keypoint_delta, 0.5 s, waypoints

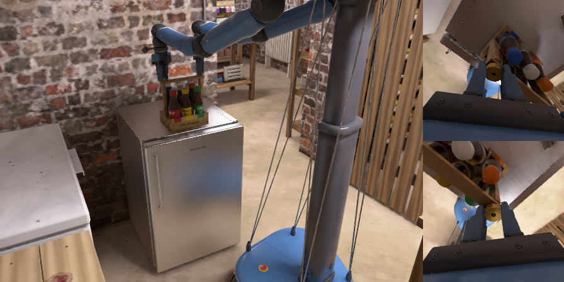R -64 512 1852, 0 100 0, 19 0 98, 29. L -246 513 1759, 0 100 0, 53 0 85, 29. Base. Camera 1626, -1 44 90, 100 1 0

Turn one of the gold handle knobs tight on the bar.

R502501501497499484502499514 L500499501509500512493500486
